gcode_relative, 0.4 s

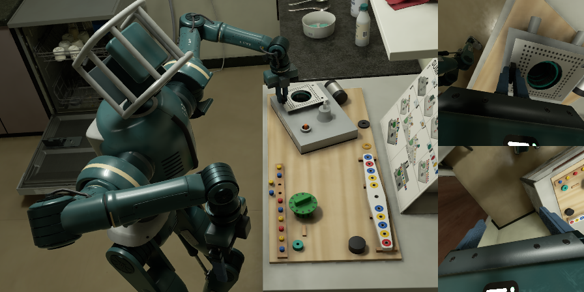R 382 -292 338, 0 0 -100, 0 100 0, 110. L 231 550 88, 0 0 -100, 80 61 0, 10. Base. Camera 709 -885 1236, -35 66 -66, 92 36 -13

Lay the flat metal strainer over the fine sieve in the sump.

T2 G91 G1 X0.1 Y-1.2 Z-10.9 A0.0 B0.0 C0.0 S0.0
